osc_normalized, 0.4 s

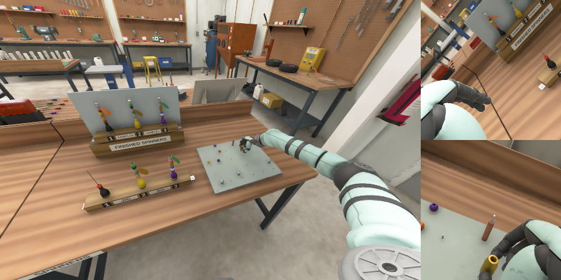R 614 -405 28, 7 41 -91, 98 -18 0, 4, tips 15 26 90, 15 48 92, 6 37 55. L 308 400 318, 0 0 -100, -100 0 0, 81, tips 13 10 103, 18 -89 104, 3 -90 105. Base. Head -20 32. Camera 154 -31 549, 71 -29 -63, -34 -94 5

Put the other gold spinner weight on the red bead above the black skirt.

[-0.036, 0.318, 0.342, -0.002, 0.001, 0.040, 1.00, 0.000, 0.000, 0.000, 0.000, 0.000, 0.000, 0.000, 0.003, -0.010, -0.001, -0.002, 0.001, 0.000, 0.000, 0.000, -1.00, 0.000, 0.000, 0.000, 0.000, 0.000, 0.000, 0.000, 0.000, 0.000, 0.000, 0.000, 0.000, 0.000, 0.000]
